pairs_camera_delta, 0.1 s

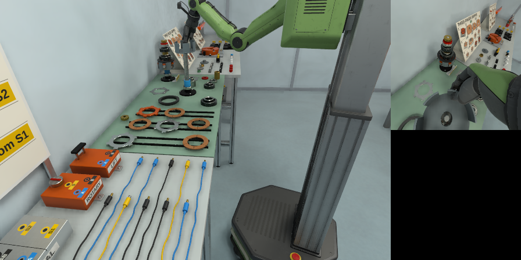R -60 -466 1266, -24 95 22, -7 -24 97, 0, tips 16 40 124, 24 52 125, 7 55 125, -10 43 56. Base. Camera 1303, -4 -86 -51

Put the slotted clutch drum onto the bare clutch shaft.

position x=-2 y=+6 z=+1 rotation rx=-0.5 ry=-0.4 rz=-0.3 thumb thumb_x=+8 thumb_y=+29 thumb_z=-14 index index_x=-2 index_y=-7 index_z=-3 middle middle_x=-2 middle_y=-20 middle_z=-13 ring ring_x=+0 ring_y=-1 ring_z=+0 | base forward=+0 left=+0 turn_left=+0.0
